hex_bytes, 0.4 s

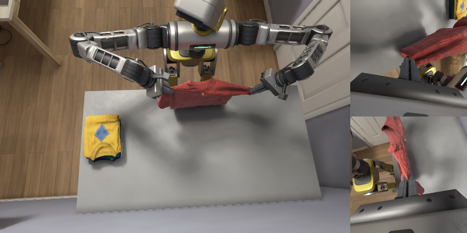R 10 770 321, 61 79 1, 5 -2 -100, 3. L 386 829 347, -52 85 -5, -77 -44 46, 3. Base. Camera 1902, 4 96 26, 100 -4 0

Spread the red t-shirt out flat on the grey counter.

71C9EC9347B17567C5F4293B67594D8DD7DF76EF85800800800
